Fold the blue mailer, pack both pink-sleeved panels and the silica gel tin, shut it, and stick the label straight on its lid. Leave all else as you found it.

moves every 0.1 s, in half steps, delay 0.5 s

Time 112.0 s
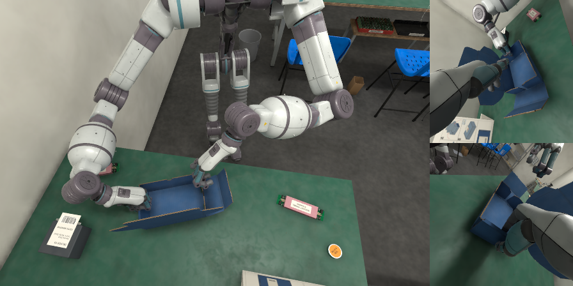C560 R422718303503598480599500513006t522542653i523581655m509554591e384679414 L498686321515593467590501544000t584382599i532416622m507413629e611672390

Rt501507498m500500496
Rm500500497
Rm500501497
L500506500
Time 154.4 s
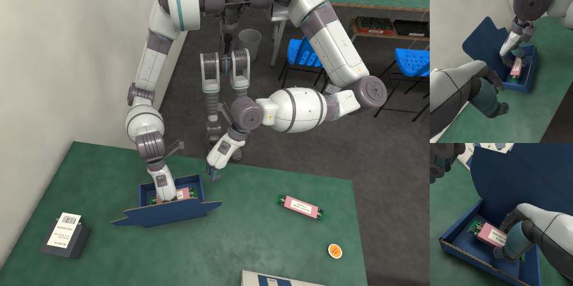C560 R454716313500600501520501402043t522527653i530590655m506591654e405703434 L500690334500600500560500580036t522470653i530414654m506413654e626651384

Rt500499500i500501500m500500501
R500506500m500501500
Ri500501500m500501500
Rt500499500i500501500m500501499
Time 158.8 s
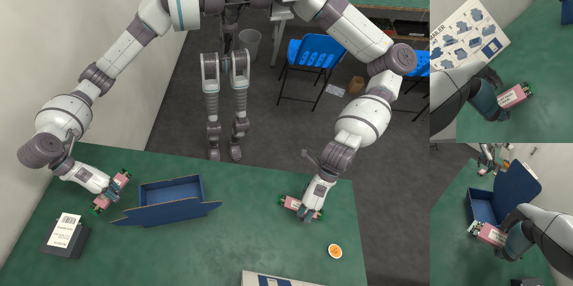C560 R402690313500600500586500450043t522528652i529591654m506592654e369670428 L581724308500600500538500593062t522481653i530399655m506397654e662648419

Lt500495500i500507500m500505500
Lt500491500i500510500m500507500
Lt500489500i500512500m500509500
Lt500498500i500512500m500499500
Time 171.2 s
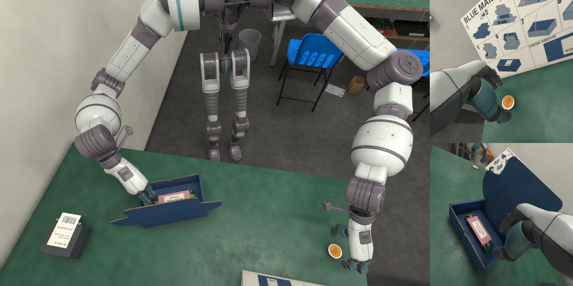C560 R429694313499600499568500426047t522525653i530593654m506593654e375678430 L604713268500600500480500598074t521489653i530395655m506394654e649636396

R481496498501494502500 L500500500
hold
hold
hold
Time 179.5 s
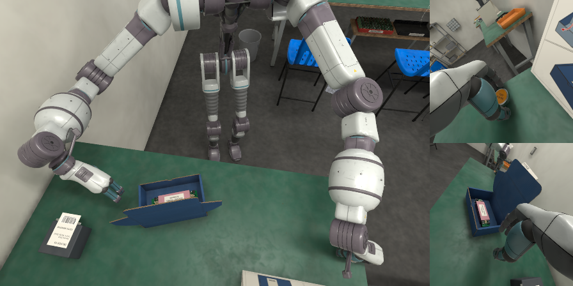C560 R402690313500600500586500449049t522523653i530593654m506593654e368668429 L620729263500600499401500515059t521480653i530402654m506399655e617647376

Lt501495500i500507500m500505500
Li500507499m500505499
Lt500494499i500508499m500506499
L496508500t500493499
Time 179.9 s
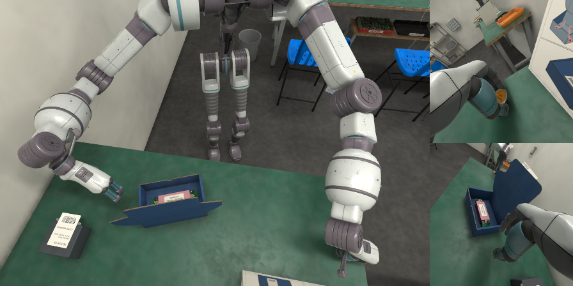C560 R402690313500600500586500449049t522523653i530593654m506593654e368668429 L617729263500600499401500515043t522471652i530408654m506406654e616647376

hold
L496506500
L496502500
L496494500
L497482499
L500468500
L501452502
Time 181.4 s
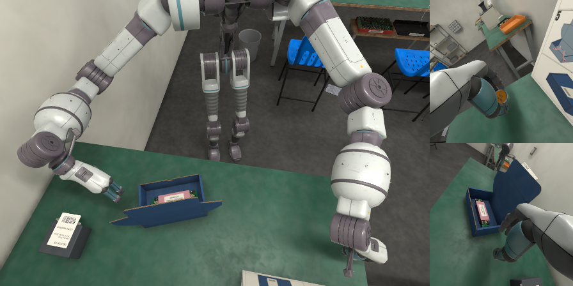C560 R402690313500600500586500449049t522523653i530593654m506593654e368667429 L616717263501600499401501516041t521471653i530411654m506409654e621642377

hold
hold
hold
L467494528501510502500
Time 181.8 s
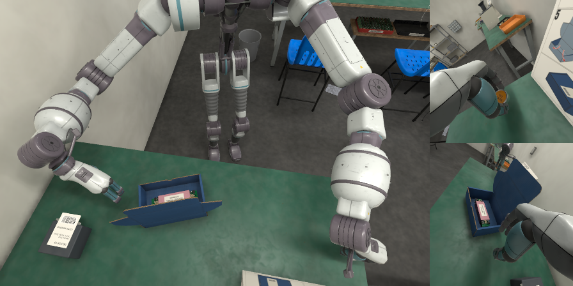C560 R402690313500600500586500449049t522523653i530593654m506593654e368668429 L616717263500600500401500516041t521471653i530411654m506409654e621642376

L433486555500520500500
L421484569500524500500e553508535
L419484568503524501500e544502529
L420484565503526501500e536502526
L420486565503526501500e528504523
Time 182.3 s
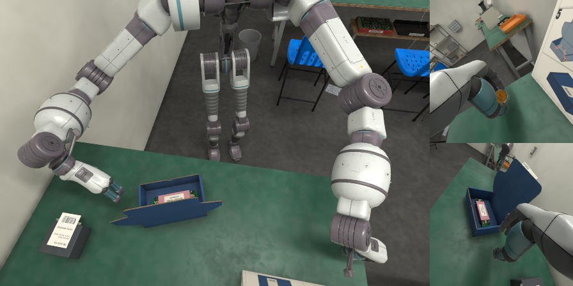C560 R402690313500600500586500449049t522523653i530593654m506593654e368668429 L616717264500600500401500516041t521471653i530411654m506409654e623643378

L420484565503524501500e522502519
L419486568503524501500e516504515
L419486568503524501500e512504512
L420486565503524501500e508502507
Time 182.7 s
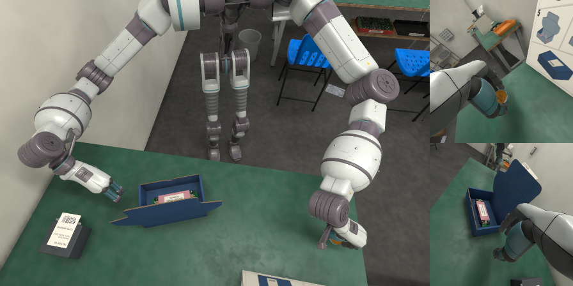C560 R402690313500600500586500449049t522523653i530593654m506593654e367668429 L601714277501600499405501531041t521471653i530411654m506409654e632644384

L420486565503524501500e504504505
L418486566503526501500e501504502
L418484566503526501500e497502497
L418482566501524502500e491502495
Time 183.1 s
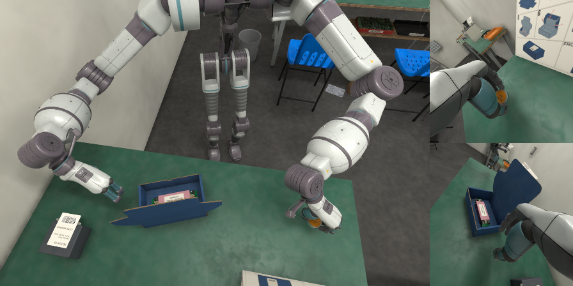C560 R402690313500600500586500449049t522523653i530593654m506593654e368668429 L583710291501600499413501549041t521471653i530411654m506409654e637645388

L418484566501524502500e488504492
L418486566503526501500e482504489
L416486562502526499500e476506485
L414484557502526499500e469504479
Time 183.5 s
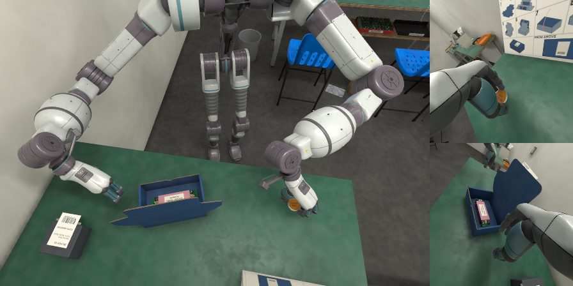C560 R402690313500600500586500449049t522523653i530593654m506593654e367668429 L564706307501600499425501566041t521471653i530411654m506409654e638645389

L407488547503526501500e459504472
L402490531503526501500e449504466
L398492513502526499500e439502462
L396496499500526500500e433500463
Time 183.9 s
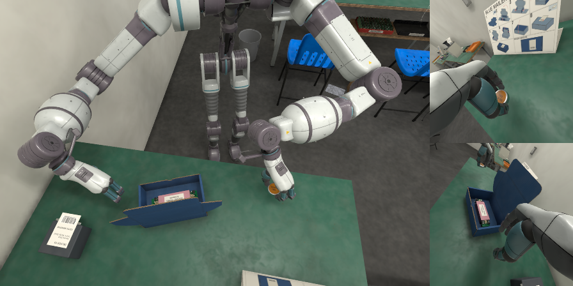C560 R402690313500600500586500449049t522523653i530593654m506593654e367668429 L549703320500600499436501577041t521471653i530411654m506409654e636646388

L395496486501526502500e431496463
L397498481501526502500e429496464
L400500477501524502500e428496467
L399500476501524502500e427494469
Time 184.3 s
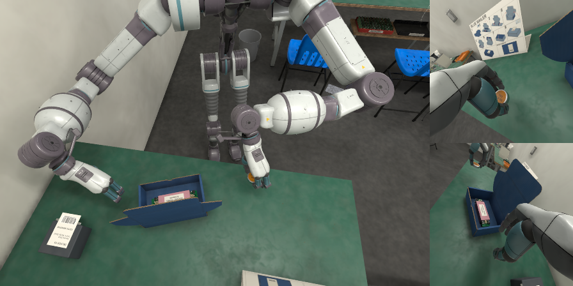C560 R402690313500600500586500449049t522523653i530593654m506593654e367668429 L529700330500600500452501588041t521471653i530411654m506409654e627647382

L399498476498524501500e428492471
L399498476498524501500e427492474
L399498476499524503500t501491498e427492478
L398498474499526503500e426490483
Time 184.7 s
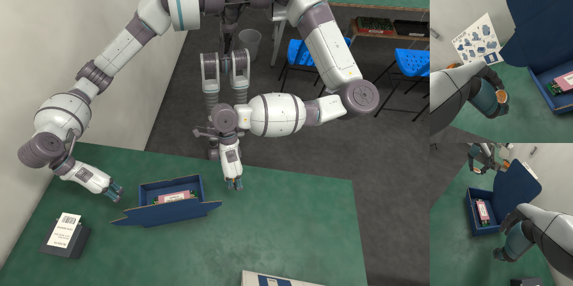C560 R402690313499600500586500449049t522523653i530593654m506593654e368668429 L506699328501600500471500596041t521471653i530411654m506409654e611646374

L399500476499526503500e425490486
L402504477499524503500e426494487
L411522479499522503500e433504493
L428544482498518501500e444514501
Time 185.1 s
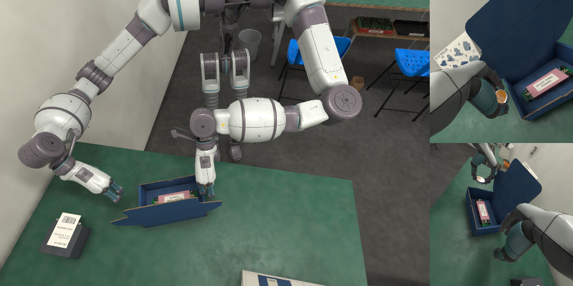C560 R402690313499600500586500449049t522523653i530593654m506593654e367668429 L482699322501600501490500600041t521471653i530411654m506409654e590644366

L459564488e467528509
L486574493e487536515
L501564497499500503500e501534513
L504536498e504520509
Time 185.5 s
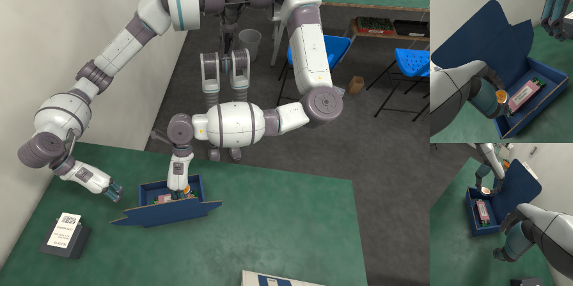C560 R402690313499600500586500449049t522523653i530593654m506593654e368668429 L462700318501600501507499600041t522471652i530411654m506409654e578642364

L504526500e505522511
L502522499t501493499i499504499m500502500e502526514
L500514500t500498500i500501500m500501500e500520511
Lt500501500i500499500m500499500
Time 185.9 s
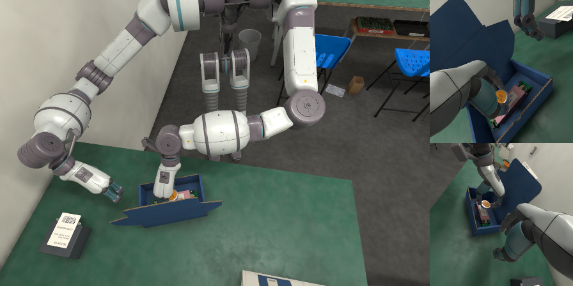C560 R402690313500600500586500449049t522523653i530593654m506593654e367668429 L452714315501600501515499599041t522471652i530411654m506409654e568648365

hold
Lt500501500i500499500m500499500
L500502500t500501500i500499500m500499500
Lt500503500i500496500m500497500
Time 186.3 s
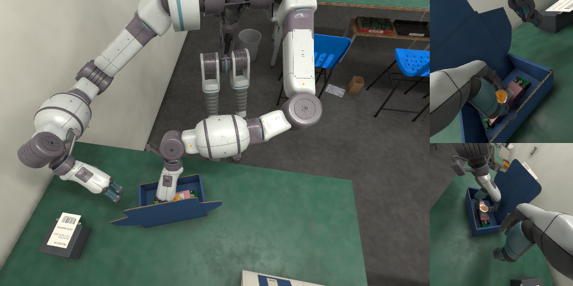C560 R402690313500600500586500449049t522523653i530593654m506593654e367668429 L452719315500600500515500599041t522471653i530411654m506409655e568653368

Lt500507500i500493500m500495500
Li500491500m500496500
Li500492501m500498500
Li500498501
Li500501500
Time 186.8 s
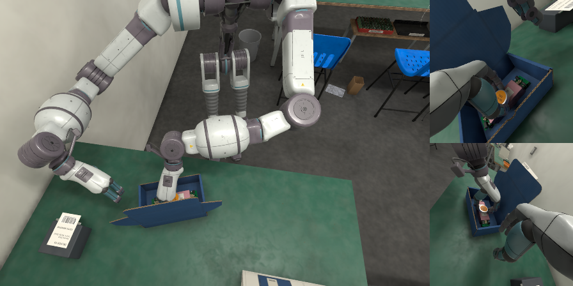C560 R402690313500600500586500449049t522523653i530593654m506593654e368668429 L452719315500600500515500599045t521474653i530410654m506407655e568653368

hold
hold
hold
hold
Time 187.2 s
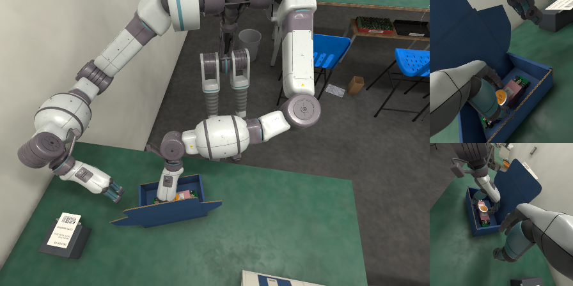C560 R402690313500600500586500449049t522523653i530593654m506593654e368668429 L452719315500600500515500599057t521480653i530401655m506403655e568653368

L499500498
L498500496
L499500498
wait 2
Re507510497
Re523528492
Re534540487
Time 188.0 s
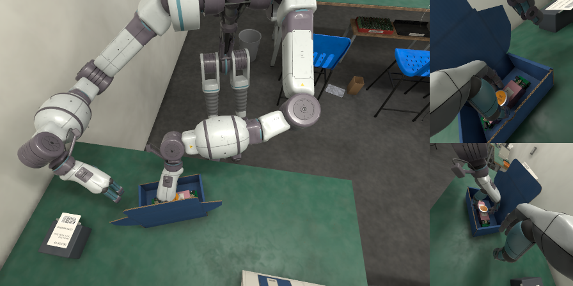C560 R402690313500600500586500449049t522523653i530593654m506593654e368668429 L452719315500600500515500599057t521480653i530403654m506403655e568653368

Re534538487
hold
hold
hold
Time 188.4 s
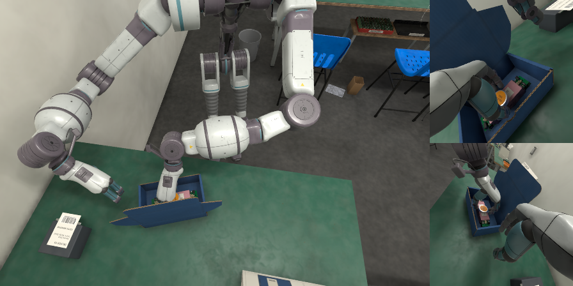C560 R402690313500600500586500449049t522523653i530593654m506593654e368668429 L452719315500600500515500599057t521480653i530403654m506403655e568653368

hold
hold
Rt500501500m500499500 L500460500503498501500t500499500i500501500m500501500
R502492499500502500500t500505500i500496500m500496500 L502420499504498500500t500497500i500502500e506462484
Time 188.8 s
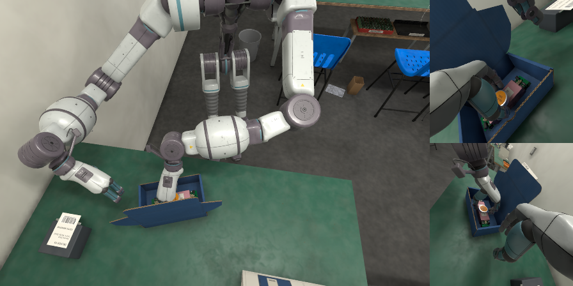C560 R402690313500600500586500449049t522523653i530593654m506593654e374675427 L452719315500600500515500599057t521480653i530403654m506403655e568653368

R502456499497512499500i500493500m500495500 L514404502506496499500t501488499i500508499m500504499e513450481
R506422499494522496500t500505500i500495500m500495500e497494499 L530414508508496499500t500498500i500502500m500503500e526458484
R523408498494526496500t500504500i500496500m500495500e499498494 L554428513510496498500t500497500i500504500m500505500e546470490
R541412494494528496500t500504500i500496500m500495500 L573442515510496498500t499499501i500503501m500504501e564478495
R560424488494530496500t500504500 L583456519509496500500t500498500m500505500e575482501
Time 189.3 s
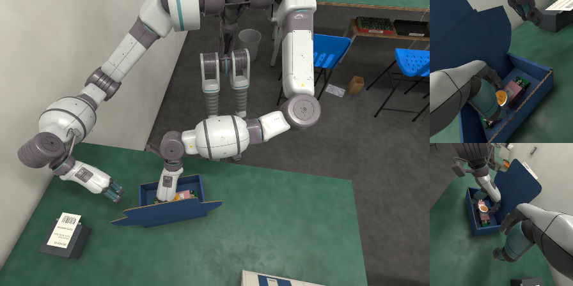C560 R402690313500600500586500449049t522523653i530593654m506593654e374675427 L452716315500600501514499599057t521480653i530403654m506403655e568653367

R574436484494528496500i500499500m500499500 L587462518509496500500t500497500i500504500m500505500e579484506
R581444485496526495500t500511498i500494499m500497499 L589462512508494499500t500497500i500505500m500506500e576482507
R583446484495526494500t499500500i500501500m499500500 L586458505510494498500i500505500m500505500
R584452482493526494500t500506499i500496500m500497500 L580454488510496498500t500497500i500505500m500505500
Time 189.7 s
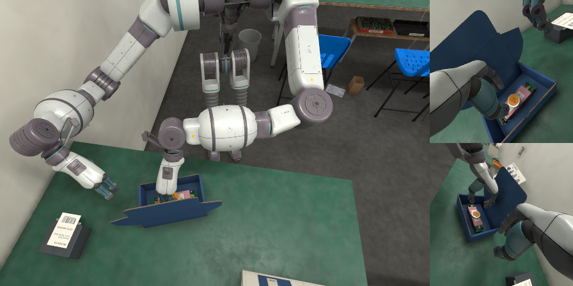C560 R404676313501600497578497438038t522529653i530587654m506587654e373674426 L458698316500600505512495599047t522475653i530407654m506407654e575644364

R585456479494526496500t500496501i500502501m500501501e533508452 L573450467510496498500t500497500i500505500m500505500
R588460476494526496500 L565448449510496498500t500497500i500505500m500505500
R590468470493528494500 L554450436508496499500t500497500i500505500m500505500
R590478466493528494500 L545458429508496499500t500497500i500505500m500505500e510464493
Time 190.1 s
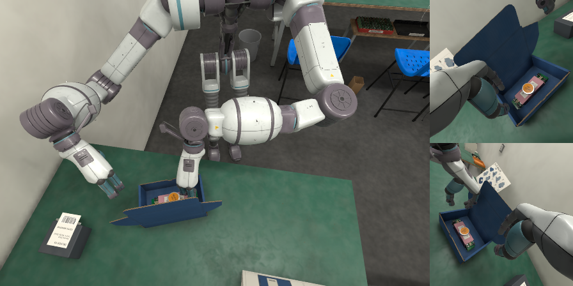C560 R419661310503600492563492423029t522534653i530583654m506584654e376674420 L476688320500599510508490599038t522472653i530413655m506413655e592640365

R591482463492526497500 L539466421506496499500t500496500i500505500m500505500e502464490
R590488461492526497500 L534486414506496499500t499496500i500505500m500505500
R585494464494524496500 L526506418506496499500t499496500i500506500m500505500
R553496476495514498500 L514510448t500496500i500506500m500505500
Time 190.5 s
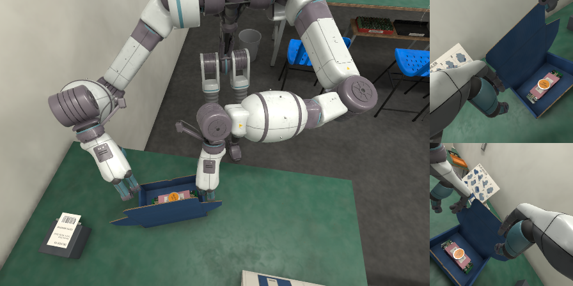C560 R437651305504599487546487412027t522535653i529582655m506583655e382675409 L492677314500599517505483598029t522468653i530419655m506419655e602634366

R518498492 L504504480500498500500t500496500i500506500m500506500
Lt500496501i500506500m500506500
Lt500496501i500506500m500506500
Lt500495500
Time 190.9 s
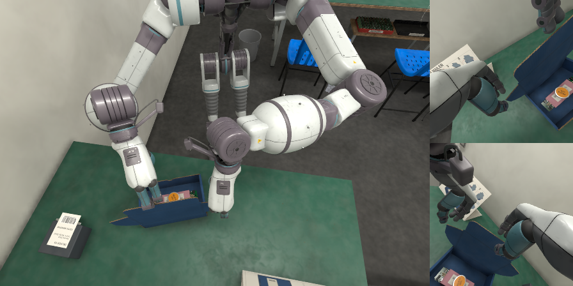C560 R459647296504598481524481405029t522533653i530583655m506583655e398677393 L502671296501597524502476597018t522464653i530426655m506426655e601627364

Lt500493499
R501504497 L503504497t500493499
R499504498 Lt500494500
Lt500496500
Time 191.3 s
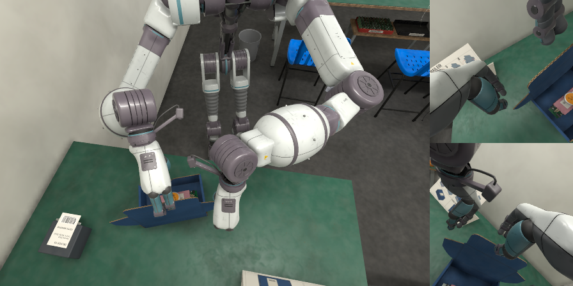C560 R464647294504598479520479404029t522533653i530583655m506583655e400678391 L503672291500597525501475597006t521460654i530433655m506433655e600627363

Lt500495498i500504498m500502499
L500500500t501487495i499510496m500504498
Lt501491497i500507497m500503498
Lt501498500i500502499m500499500
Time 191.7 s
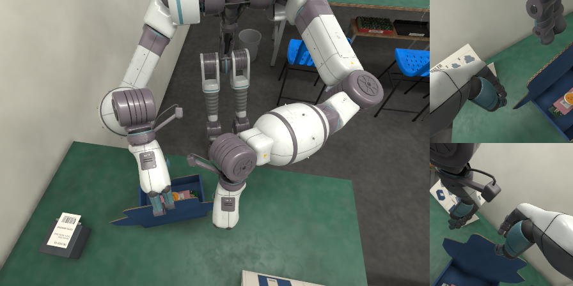C560 R464647293504598479520479404029t522533653i530583655m506583655e400678391 L503672291500597525501475597000t522453653i530436655m506436655e600627364

R500514500t500503500i500497500m500496500 L498516501t501499500
R499540498500502500500t500506499i500496499m500498499 L494542501i500502499m500499500
R498560496t500502500i500498500m500498500 L492564501t500499499e496528506
R498562495t500502499i500498499m500499499 L491568500498502501500e496528506
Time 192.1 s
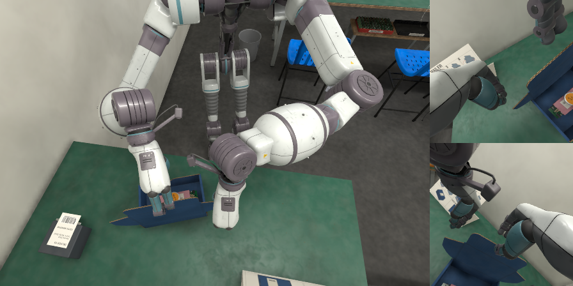C560 R464647294504598479520479404029t522533653i530583655m506583655e400678392 L503672291500597524501476597000t521449652i530436655m506438654e600627364

R498546495t500507498i500495499m500497499 L493550499
R499524498t499500500i500499500m500499500 L496526502
R500504500t500505500i500497500m500499500
Rt501508498i500495498m500497499 L501500502500500500500
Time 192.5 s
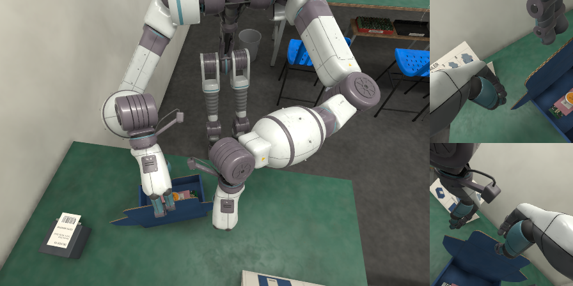C560 R463655293504598480519479404022t522537653i529580654m506581654e400681396 L502680291500597525501475597000t521450653i530436655m506437654e599631364

Rt500499501i500499501m500498501 Lt501497500
Rt500500501i500498501m500496501
Rt499498502m500497501
Rt500502501i500495500m500495500
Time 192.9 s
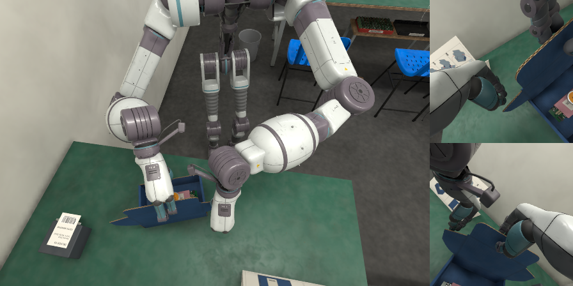C560 R463661292504598479519479404018t521540652i529577654m506579654e399683399 L501687291500597524502476597000t521451652i530436654m506437654e599634365

Rt500504500i500495500m500494500
Rt500505500i500495500m500495500
Rt500505500i500495500m500494500
Rt500504500i500494500m500494500
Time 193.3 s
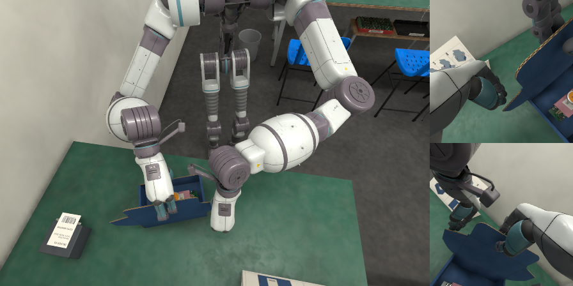C560 R463661292504598479519479404014t522542653i529575655m506576655e399684399 L501687291500597524502476597000t521450653i530436654m506437654e599634365

Rt500501499i500498499m500499499
Rt501512496i500492497m500497498
Rt502524490i500486493m501495496
Rt503530487i499482491m501491495
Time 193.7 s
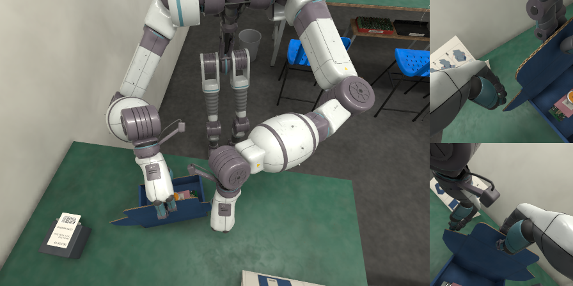C560 R463661292504598479519479404002t522546653i529569655m506569655e399684399 L501687291500597524502476597000t521450653i530435655m506437654e599634365

R500500500
R500502500i499481492
R500506500
R500508500
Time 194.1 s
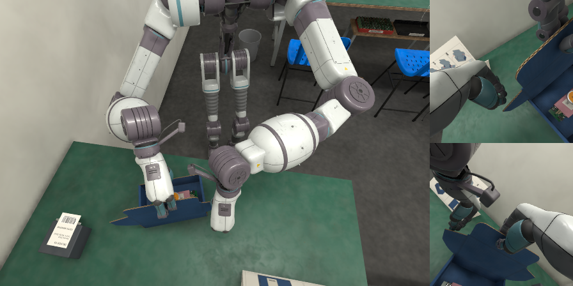C560 R463661292504598479519479404000t522548653i530567655m506567654e399684399 L501687291500597524502476597000t521450653i530435655m506437654e599634365

R500510500t504527489
hold
hold
hold
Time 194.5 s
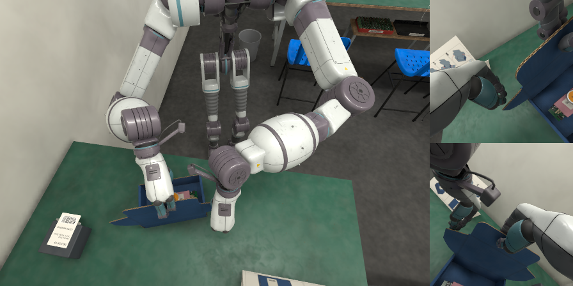C560 R463661292504598479519479404000t521550652i528567654m506567654e399684400 L501687291500597524502476597000t521450653i530435655m506437654e599634365

Lt500499499
L499498498
L498496496
Lt501498499
L499500498
hold
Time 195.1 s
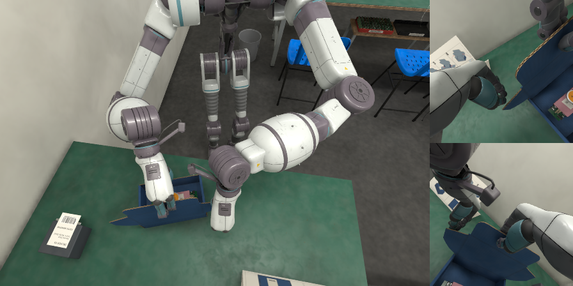C560 R463661293504598479519479404000t521550652i528567654m506567654e399684400 L501687291500597524502476597000t521450653i530435655m506437654e599634365

Lt501498500
L497500503
L496500515
L497500521
L499500522
L497500523
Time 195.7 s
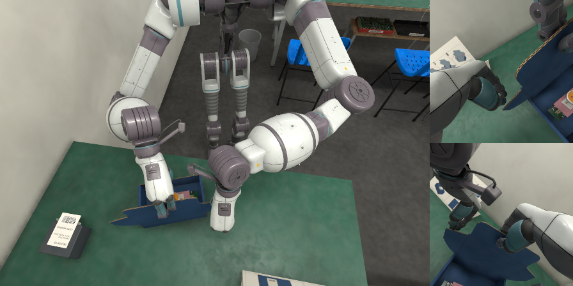C560 R463661293504598479519479404000t521550652i528567654m506567654e399684400 L501687291500597524502476597000t521451652i530436654m506437654e599634365

L493502532497500499500
L489500538488500499500
L484498542476500500500e524506509
L479498545467500500500
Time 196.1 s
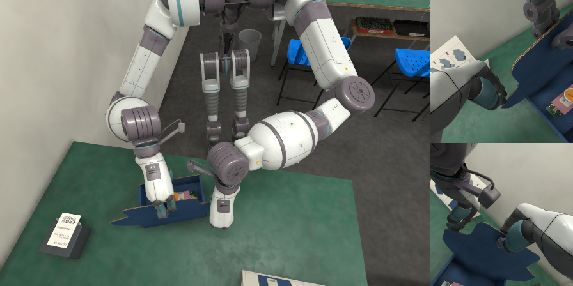C560 R463661293504598479519479404000t521550652i528567654m506567654e399684400 L500687294500597524502476597000t521450653i530436654m506437654e600635365

Ri501480491m500491496 L470498544462500499500
L466500542462502499500
L465500538462502499500
L468502530468498501500e489514500
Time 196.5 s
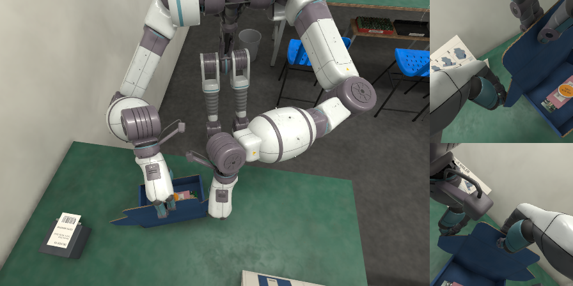C560 R463661293504598479519479404000t521550652i528567654m506567654e399684400 L499686301501598520501480598000t521450653i530435655m506437654e602636367

L472502520474496501500t502488496i499510497m500503499
L477504513478496499500t503478491i499517493m501507497
L478506510480494500500t504472488i498520491m501508496
L477506508482494499500m501507496
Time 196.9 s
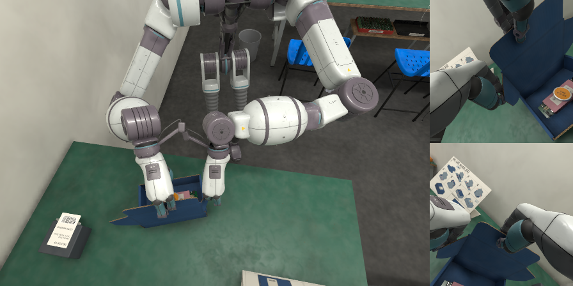C560 R463661293504598479519479404000t521550652i528567654m506567654e399684400 L494685309500600494502506600000t521450653i530435655m506437654e605639369

L474506505481494497500
L473506503481492498500t504478489i493511494
L473506503481492498500t503485493i493507496m500506497
L471506498477492497500t502492497i495503499m499503499e452506491
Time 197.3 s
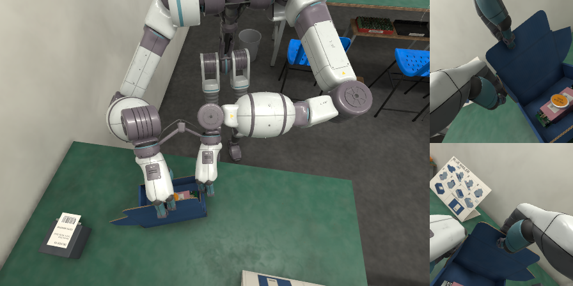C560 R463661293504598479519479404000t521550652i528567654m505567654e399684400 L488685313500596473499527596000t521448652i530436655m506438653e603642369

L463506491472488495500t502500499i498501499m499501500e436506490
L457506482469486494500t502507501i500498501m499498501e425510490
R500510500502500499500 L458508475472486495500t501507501i500497501e422510493
L464508470473486495500e430508496
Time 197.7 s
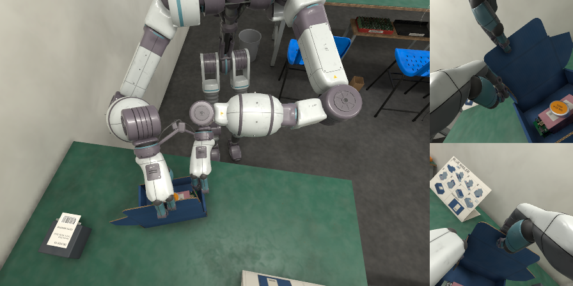C560 R463661293504598479519479404000t521550652i528567654m505567654e399684400 L483686314503591459493541591000t520443650i534442653m506437653e594647368

L473504464476486496500i501496501m500499501e437514502
L482504464483488497500i501497501e454528510
L491506465488494497500e474538516
L499502487497502497500t502491497i500505498m501504498e503542521
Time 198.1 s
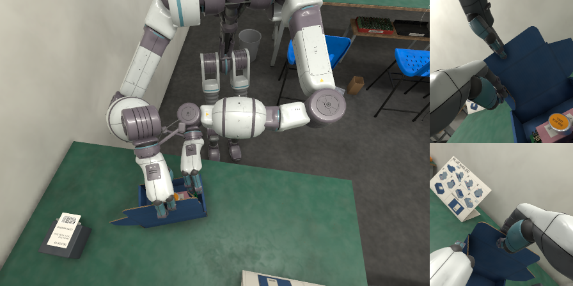C560 R463661293504598479519479404000t521550652i528567654m505567654e399684400 L476687311509581442487558580000t518446650i531439654m505437654e580648366

L504498524509512500500t503480492i499513495m501508496e532532516
L509492549519518502500t504475489i499516493m501510495e551512510
L512488556521520503500t503483493i498510495m501506497e557498505
L519480553523520503500t502494497i497501499m501503498e564490502
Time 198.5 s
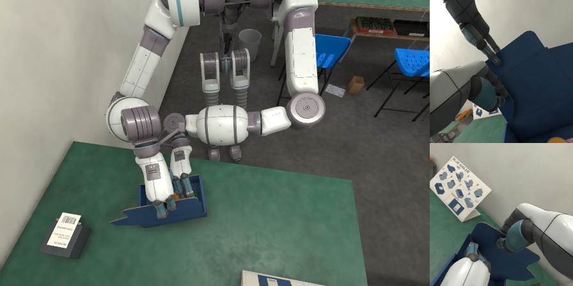C560 R463661293504598479519479404000t521550652i528567654m505567654e399684400 L471688304518572432482570569000t518450651i532437654m504435655e570654368

L531474550525522502500t500504501i497496502m501500500e573486502
L540466544525522502500t499511503i499492503m500499500e581480505
L544464539526522504500m500499501e580476508
L534472531521516503500t500510503i501494502
